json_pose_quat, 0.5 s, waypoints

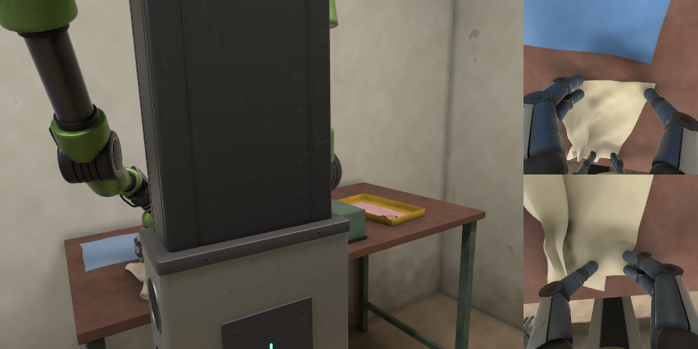R 370 -5 17, 0 -1 -100, 5 -100 1, 35, tips 0 -27 145, 12 25 146, -12 25 147. L 570 2 20, -1 9 -100, 4 -100 -9, 86, tips 0 57 145, 12 -46 147, -12 -46 147. Base. Camera -555 184 474, 88 -43 -20, -44 -90 -4
{"right": {"position": [0.370, -0.005, 0.017], "rotation": [0.005, 1.000, 0.023, 0.001], "gripper": 0.035, "thumb": [0.000, -0.027, 0.145], "index": [0.012, 0.025, 0.146], "middle": [-0.012, 0.025, 0.147]}, "left": {"position": [0.570, 0.002, 0.020], "rotation": [0.043, -0.999, -0.020, 0.003], "gripper": 0.086, "thumb": [0.000, 0.057, 0.145], "index": [0.012, -0.046, 0.147], "middle": [-0.012, -0.046, 0.147]}, "base": [0.000, 0.000, 0.000]}

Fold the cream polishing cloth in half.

{"right": {"position": [0.370, -0.005, 0.016], "rotation": [0.006, 1.000, 0.023, 0.001], "thumb": [0.000, -0.028, 0.145], "middle": [-0.012, 0.025, 0.146]}, "left": {"position": [0.570, -0.005, 0.020], "rotation": [0.044, -0.999, -0.020, 0.003], "gripper": 0.096, "thumb": [0.000, 0.060, 0.145], "index": [0.012, -0.052, 0.147], "middle": [-0.012, -0.052, 0.147]}}
